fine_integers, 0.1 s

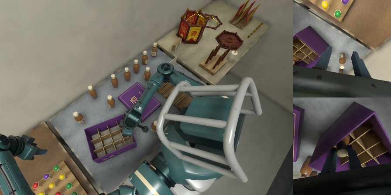R 329 103 138, 19 16 -97, -63 78 0, 26. L 486 448 284, 5 -14 -99, 94 33 0, 48. Base. Camera 89 227 1008, 31 -36 -88, -71 -71 4
32934,10322,13778,-9702,27383,1227,2559,48600,44770,28427,17379,24611,-1269,4769,0,0,0

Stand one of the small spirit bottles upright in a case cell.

32899,10304,13465,-9708,27383,1228,111,48587,44767,28435,17380,24611,-1269,4769,-6,18,0
